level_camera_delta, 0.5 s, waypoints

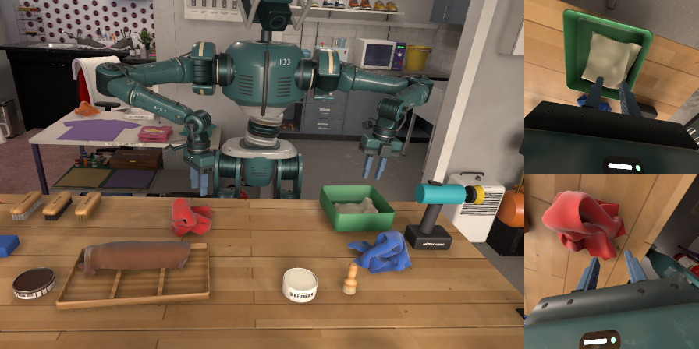R -165 517 980, -1 100 -1, -61 0 79, 45. L 364 453 1003, -9 100 -1, 99 9 12, 30. Base. Camera 604, 2 43 90, 100 -6 0

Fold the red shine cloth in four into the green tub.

R503569499500500500500 B500500500
